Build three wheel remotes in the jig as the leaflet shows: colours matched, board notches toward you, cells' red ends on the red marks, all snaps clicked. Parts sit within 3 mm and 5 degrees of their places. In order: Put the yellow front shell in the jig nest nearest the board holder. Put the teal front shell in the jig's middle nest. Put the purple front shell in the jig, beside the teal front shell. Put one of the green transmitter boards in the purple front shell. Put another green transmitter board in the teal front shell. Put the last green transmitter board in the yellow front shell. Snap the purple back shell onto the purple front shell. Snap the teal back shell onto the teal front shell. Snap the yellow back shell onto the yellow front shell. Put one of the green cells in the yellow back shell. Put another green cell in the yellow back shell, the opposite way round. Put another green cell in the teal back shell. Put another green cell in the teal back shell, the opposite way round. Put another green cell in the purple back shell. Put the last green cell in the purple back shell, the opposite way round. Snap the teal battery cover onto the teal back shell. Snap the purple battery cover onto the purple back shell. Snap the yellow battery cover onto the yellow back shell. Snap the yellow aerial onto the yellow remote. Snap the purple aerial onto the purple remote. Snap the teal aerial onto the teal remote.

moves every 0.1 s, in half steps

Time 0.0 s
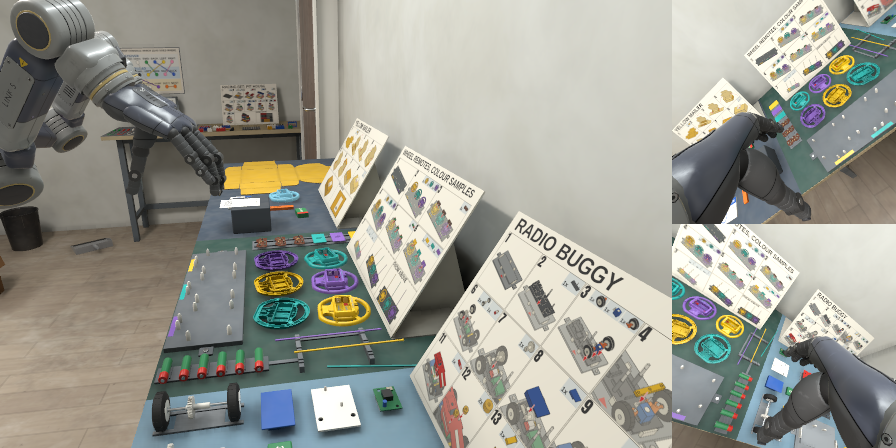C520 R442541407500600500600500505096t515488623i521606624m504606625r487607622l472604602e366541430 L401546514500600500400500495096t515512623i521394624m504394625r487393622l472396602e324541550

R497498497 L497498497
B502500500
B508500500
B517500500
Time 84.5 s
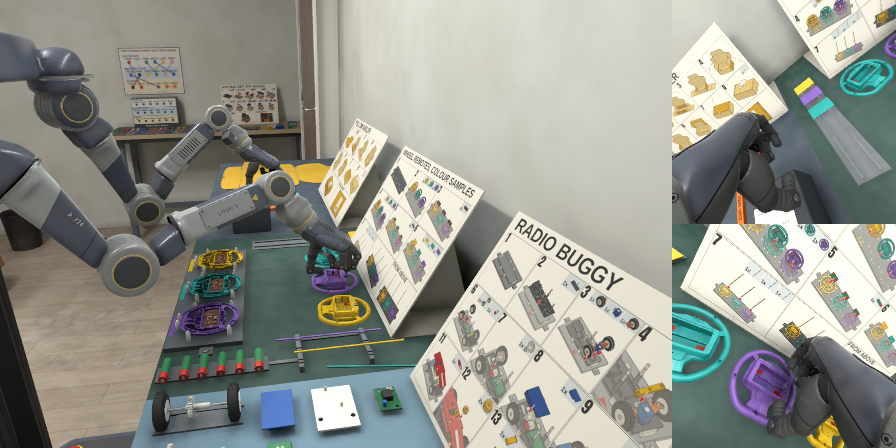C520 R497612477502600500600498509028t516517607i516576608m506544574r490540566l479539560e408582430 L452588558500600500401500485024t516480606i516426607m506456574r490460566l478461560e373589539

R499522498
R497520497
R497512497
R499502498500500500500
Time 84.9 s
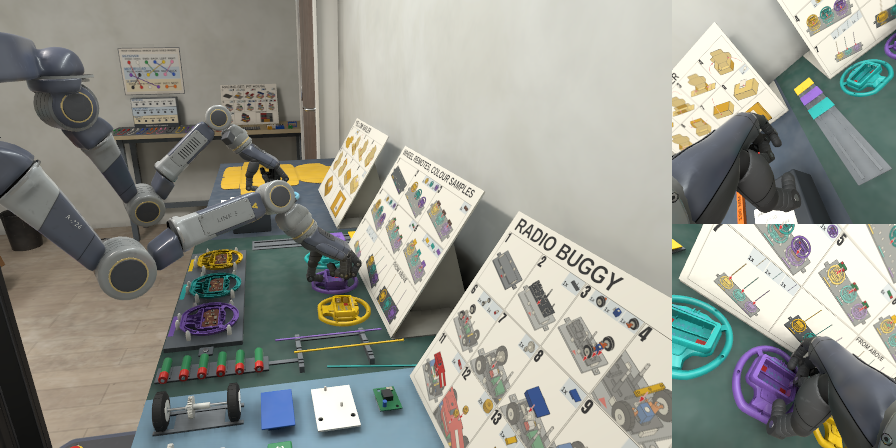C520 R497616477502600501600498508028t516517607i516576607m506544574r490540566l479539560e407583429 L452588558500600500401500485024t516480606i516426607m506456574r490460566l478461560e373589539

hold
Rt500505500i500496501
hold
Ri501495500
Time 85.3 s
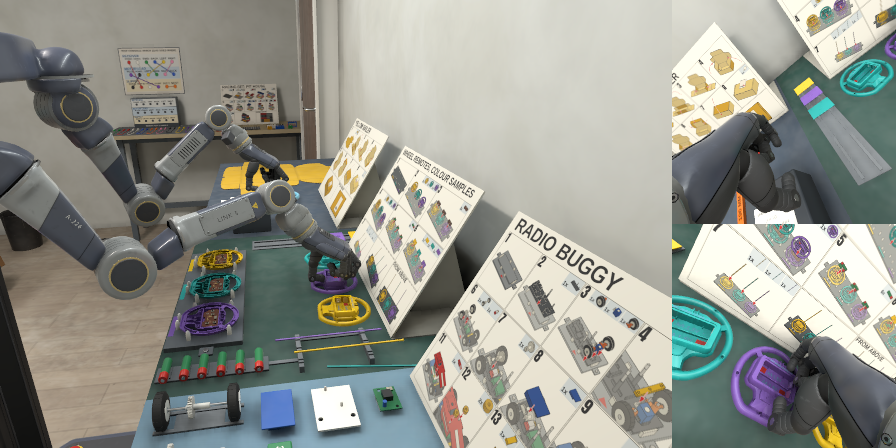C520 R498616477502600501600498508023t516521607i516574608m506544574r490540566l479539560e407583429 L452588558500600500401500485024t516480606i516426607m506456574r490460566l478461560e373589539

Rt500498500i501495500
Rt500499499i500499499
Rt500504499i500496499m500500498r500500498l500500498
Rt501509498i501494498m500500497r500500497
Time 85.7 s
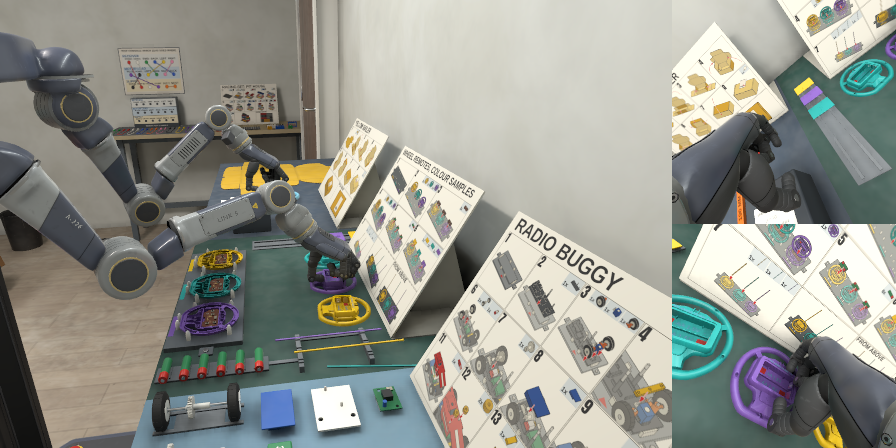C520 R497617477502600500600498508022t516520606i517571607m506544573r490540565l479539559e407583429 L452588558500600500401500485024t516480606i516426607m506456574r490460566l478461560e373589539

Rt501509498i501492498m500500497r500500497l501500497
Rt501510498i501491498m500500497r500500497
Rm500500497r500500497l501501497
Rt501510497m500500497r500500497
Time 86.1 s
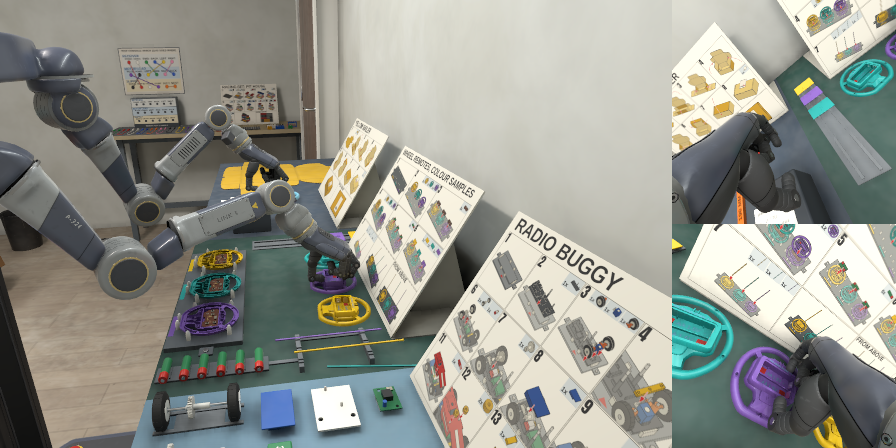C520 R497616477502600500600498508022t516521607i517571607m506544569r490540562l479539556e407583429 L452588558500600500401500485024t516480606i516426607m506456574r490460566l478461560e373589539

Rm500500497r500500497l500500498
Rm500500497r500501497l500500498
hold
R499492498m500500497r500501498l500501498
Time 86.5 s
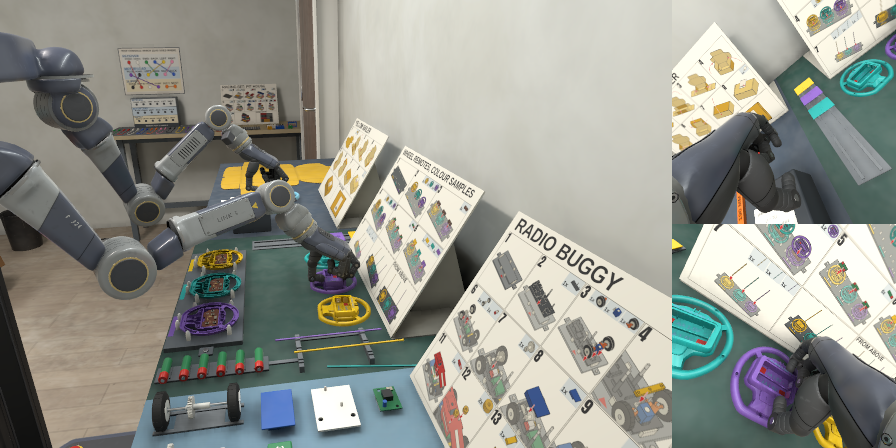C520 R497616477502600500600498508022t516521607i517571607m506544565r490541558l479540553e407583429 L452588558500600500401500485024t516480606i516426607m506456574r490460566l478461560e373589539

R497482497
R496472495
R492466491m500501499r499501499l500501499 L497496497
R479460476500498500500
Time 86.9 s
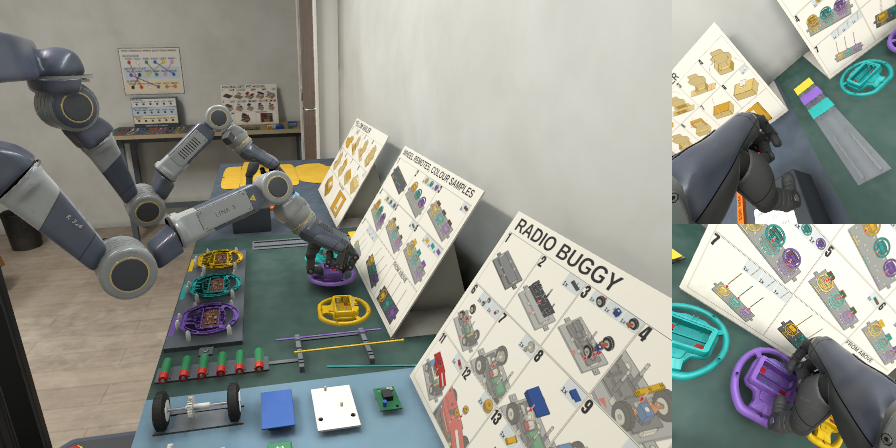C520 R496610476502600500600498509022t516521607i517572608m506544563r490542557l478541551e408583429 L452587558500600500401500485024t516480606i516426607m506456574r490460566l478461560e373589539

R464462457500496500500
R449474441500496500500i502490496r500502499
R439486431500496500500
R433492428500494500500
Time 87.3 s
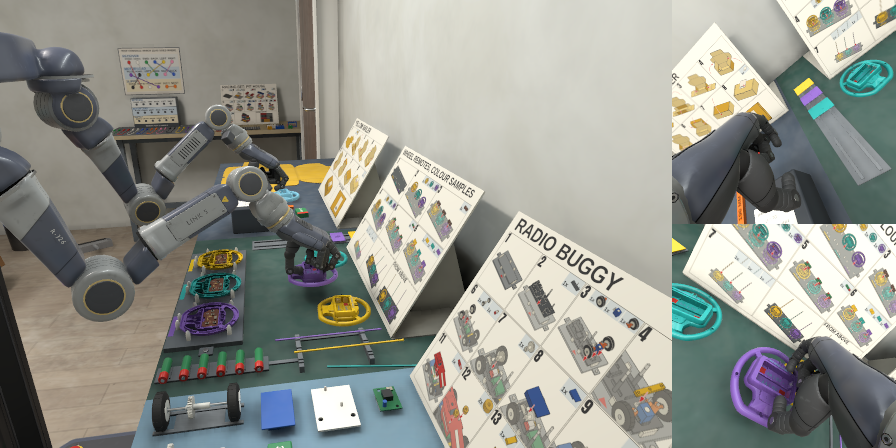C520 R485605463503600501599497512022t516521607i517572608m506545563r490543556l478542551e400589423 L452587558500600500401500485024t516480606i516426607m506456574r490460566l478461560e373589539

R434492425498494501500
R434492425500496503500
R434494425500496503500
R437494430498494501500
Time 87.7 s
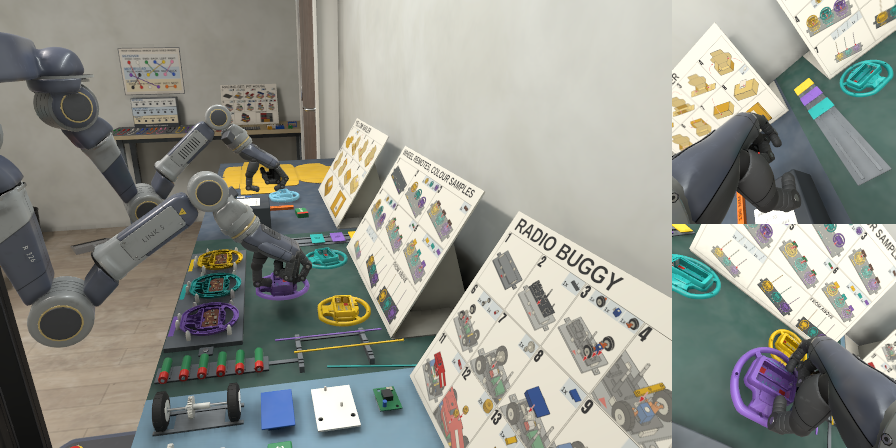C520 R471604447502600501599498515022t516521607i517572608m506545563r490543556l478542551e387595415 L452587558500600500401500485024t516480606i516426607m506456574r490460566l478461560e373589539

R444494437
R454496450500498500500
R467498465501498502500
R484498482
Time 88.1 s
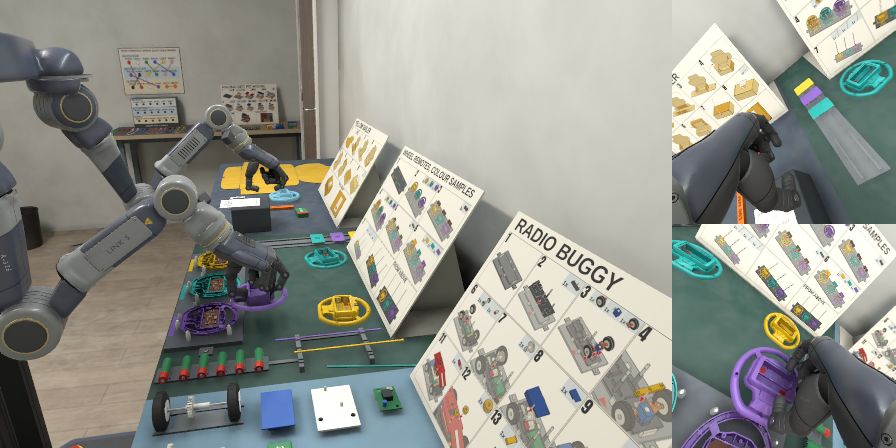C520 R462603438502600501598498518022t516521607i517572608m506545563r490543556l478542551e377597410 L452587558500600500401500485024t516480606i516426607m506456574r490460566l478461560e373589539

hold
R499500498
hold
hold
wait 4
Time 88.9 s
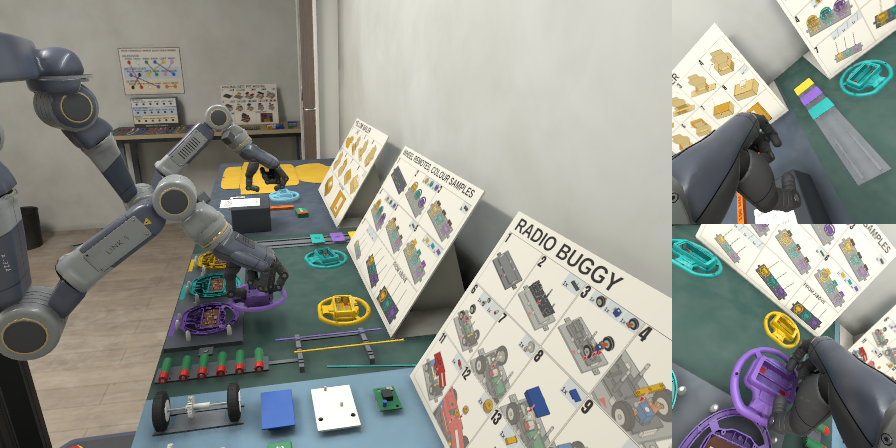C520 R462603438502600501598498517022t516521607i517572608m506545563r490543556l478542551e377597410 L452587558500600500401500485024t516480606i516426607m506456574r490460566l478461560e373589539

R471506493
R441510487502500499500
R419514482502500496500
R413516482503500497500
